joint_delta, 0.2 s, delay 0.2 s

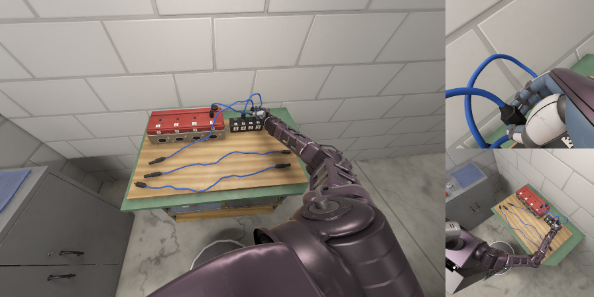R joints 29 53 -36 62 -20 -9 165, 628 -454 142, 85 42 -32, 42 -91 -6, 16, tips 10 26 104, 19 54 105, 5 54 105, -9 36 47, -18 35 43. Torso joints 791. Base. Head -25 52. Camera 118 -36 644, 55 -26 -79, -43 -90 0

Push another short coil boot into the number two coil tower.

R531513466488527506497485t503515495i499493498m500492497r500500500l501499501 B500500500
